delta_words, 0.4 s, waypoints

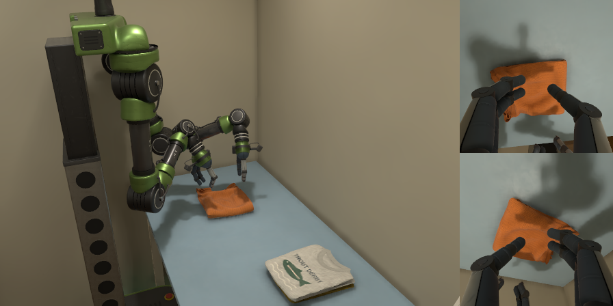R -121 757 1464, 10 98 15, -77 -2 63, 35, tips 0 -27 145, 12 26 147, -12 26 147. L 31 756 1522, 0 100 0, 10 0 -100, 35, tips 0 27 146, 12 -26 147, -12 -25 147. Base. Camera 1693, -1 39 92, 100 3 0

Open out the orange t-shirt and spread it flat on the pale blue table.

R right 18 down 50 near 44 tipaway 2 cw 15 tipleft 8 close 2t500502500i500499500m500498500 L right 14 down 52 near 56 tipaway 7 cw 1 tipleft 3 close 1t500498500i500502500m500501500 B500500500
